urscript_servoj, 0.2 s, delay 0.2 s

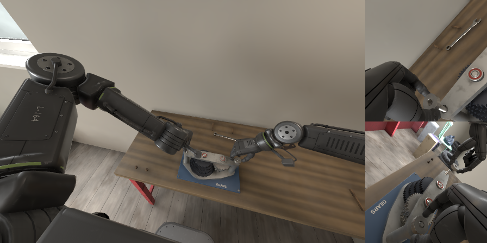R joints 101 55 -120 114 121 -43 -58, 418 -140 953, 0 0 -100, -9 100 0, 18, tips 13 18 104, 12 61 106, 6 37 62, -8 34 55, -18 33 50. L joints 107 34 -121 135 45 -71 106, 416 70 974, 0 0 -100, -99 14 0, 10, tips 13 -24 105, 13 -56 105, 6 -38 53, -8 -36 47, -18 -35 43. Torso joints 755. Base. Camera 132 18 1426, 67 16 -72, 23 -97 0
servoj([1.7678, 0.9587, -2.0943, 1.9813, 2.1061, -0.7452, -1.0056]) # right
rq_move(198) # right
set_thumb([0.013, 0.018, 0.104]) # right
set_index([0.012, 0.061, 0.106]) # right
set_middle([0.006, 0.037, 0.062]) # right
set_ring([-0.008, 0.034, 0.055]) # right
set_little([-0.018, 0.033, 0.050]) # right
servoj([1.8607, 0.5945, -2.1137, 2.3646, 0.7804, -1.2354, 1.8502]) # left
rq_move(222) # left
set_thumb([0.013, -0.024, 0.105]) # left
set_index([0.013, -0.056, 0.105]) # left
set_middle([0.006, -0.038, 0.053]) # left
set_ring([-0.008, -0.036, 0.047]) # left
set_little([-0.018, -0.035, 0.043]) # left
set_torso([0.755])
set_base([0.000, 0.000, 0.0000])

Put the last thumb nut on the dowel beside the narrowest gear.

rq_move(199) # right
set_thumb([0.012, 0.019, 0.104]) # right
set_middle([0.006, 0.037, 0.063]) # right
servoj([1.8459, 0.5888, -2.1184, 2.3635, 0.7625, -1.2400, 1.8605]) # left
rq_move(255) # left
set_thumb([0.014, -0.035, 0.102]) # left
set_index([0.014, -0.045, 0.102]) # left
set_ring([-0.008, -0.036, 0.046]) # left
set_base([0.000, 0.000, 0.0001])
